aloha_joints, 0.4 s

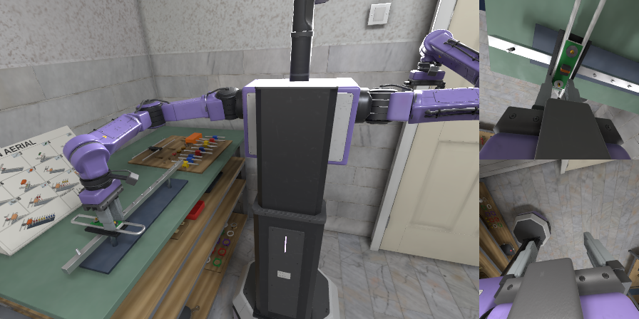R joints 77 105 130 122 -15 -143 78, 322 -442 1066, 0 0 -100, 0 -100 0, 94. L joints 104 106 -104 89 129 -110 -60, -367 459 891, 0 0 -100, 99 15 0, 28. Torso joints 703. Base. Camera -732 -41 1315, 85 28 -45, 28 -96 -5
[1.819, 1.851, -1.819, 1.559, 2.256, -1.921, -1.055, 0.30, 1.347, 1.829, 2.260, 2.136, -0.270, -2.503, 1.370, 1.00, 0.703, 0.000, 0.000, 0.000]

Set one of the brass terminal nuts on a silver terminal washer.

[1.791, 1.831, -1.819, 1.580, 2.264, -1.958, -1.038, 0.30, 1.346, 1.828, 2.260, 2.135, -0.271, -2.502, 1.370, 1.00, 0.703, 0.000, 0.000, 0.000]
